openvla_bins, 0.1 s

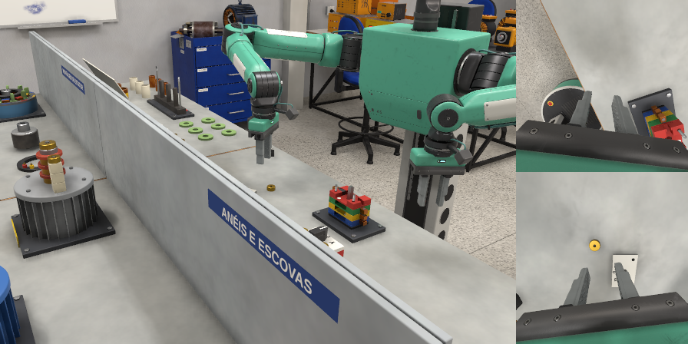R 17 -43 1375, 0 92 40, -40 36 -84, 39. L 399 65 1114, -1 92 40, -100 -1 -1, 32. Base. Camera 622, 1 -91 -40

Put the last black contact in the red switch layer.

111 124 141 128 112 121 95 120 124 141 128 128 128 74 128 128 128
